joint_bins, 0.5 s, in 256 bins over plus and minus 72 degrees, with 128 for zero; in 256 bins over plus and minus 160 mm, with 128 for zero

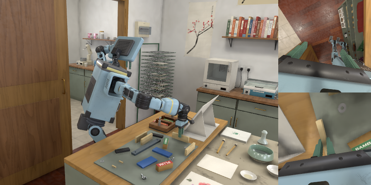R joints 94 81 -88 86 88 -77 62, 424 -577 50, 0 0 -100, -83 -55 0, 13. L joints 28 124 20 117 134 -97 33, 305 373 402, 0 0 -100, 0 -100 0, 110. Torso joints 463. Base. Camera -364 -1817 742, 33 91 -26, 94 -33 4

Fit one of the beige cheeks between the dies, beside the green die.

134 130 135 131 128 116 128 19 128 128 128 128 128 128 128 255 128 128 128 128
